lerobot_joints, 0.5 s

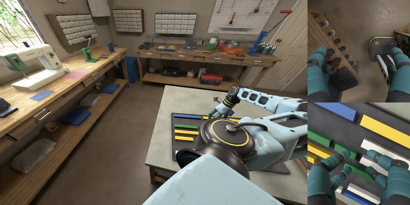R joints 83 133 -107 88 109 -72 69, 102 -639 81, 11 19 -97, -49 -84 -22, 28, tips 19 -22 131, 19 22 131, -19 22 131, -19 -22 131. L joints 69 82 -44 107 -85 115 -64, 392 410 304, 0 0 -100, 0 -100 0, 112, tips 19 66 131, 19 -66 131, -19 -66 131, -19 66 131. Torso joints 727. Base. Head -47 42. Camera 107 -62 614, 50 -55 -67, -73 -68 0
{"right_j1.pos": 83.5, "right_j2.pos": 133.0, "right_j3.pos": -107.1, "right_j4.pos": 88.0, "right_j5.pos": 108.6, "right_j6.pos": -72.5, "right_j7.pos": 69.0, "right_grip.pos": 25, "right_thumb_x.pos": 18.6, "right_thumb_y.pos": -21.9, "right_thumb_z.pos": 131.3, "right_index_x.pos": 18.6, "right_index_y.pos": 22.4, "right_index_z.pos": 130.9, "right_middle_x.pos": -18.6, "right_middle_y.pos": 21.9, "right_middle_z.pos": 130.8, "right_ring_x.pos": -18.6, "right_ring_y.pos": -21.9, "right_ring_z.pos": 131.5, "left_j1.pos": 69.4, "left_j2.pos": 81.7, "left_j3.pos": -44.2, "left_j4.pos": 107.3, "left_j5.pos": -84.9, "left_j6.pos": 115.1, "left_j7.pos": -64.3, "left_grip.pos": 100, "left_thumb_x.pos": 18.6, "left_thumb_y.pos": 66.1, "left_thumb_z.pos": 131.0, "left_index_x.pos": 18.6, "left_index_y.pos": -66.1, "left_index_z.pos": 131.0, "left_middle_x.pos": -18.6, "left_middle_y.pos": -66.1, "left_middle_z.pos": 131.0, "left_ring_x.pos": -18.6, "left_ring_y.pos": 66.1, "left_ring_z.pos": 131.0, "t1.pos": 726.7, "forward.pos": 0.0, "left.pos": 0.0, "turn_left.pos": 0.0, "pan.pos": -47.3, "tilt.pos": 42.0}

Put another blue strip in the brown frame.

{"right_j1.pos": 82.9, "right_j2.pos": 130.4, "right_j3.pos": -105.7, "right_j4.pos": 92.7, "right_j5.pos": 104.5, "right_j6.pos": -70.5, "right_j7.pos": 63.1, "right_grip.pos": 25, "right_thumb_x.pos": 18.6, "right_thumb_y.pos": -21.6, "right_thumb_z.pos": 131.3, "right_index_x.pos": 18.6, "right_index_y.pos": 21.7, "right_index_z.pos": 130.8, "right_middle_x.pos": -18.6, "right_middle_y.pos": 21.1, "right_middle_z.pos": 130.8, "right_ring_x.pos": -18.6, "right_ring_y.pos": -21.8, "right_ring_z.pos": 131.5, "left_j1.pos": 69.4, "left_j2.pos": 81.6, "left_j3.pos": -44.3, "left_j4.pos": 107.3, "left_j5.pos": -85.0, "left_j6.pos": 115.1, "left_j7.pos": -64.4, "left_grip.pos": 100, "left_thumb_x.pos": 18.6, "left_thumb_y.pos": 66.1, "left_thumb_z.pos": 131.0, "left_index_x.pos": 18.6, "left_index_y.pos": -66.1, "left_index_z.pos": 131.0, "left_middle_x.pos": -18.6, "left_middle_y.pos": -66.1, "left_middle_z.pos": 131.0, "left_ring_x.pos": -18.6, "left_ring_y.pos": 66.1, "left_ring_z.pos": 131.0, "t1.pos": 726.7, "forward.pos": 0.0, "left.pos": 0.0, "turn_left.pos": 0.0, "pan.pos": -47.2, "tilt.pos": 42.0}
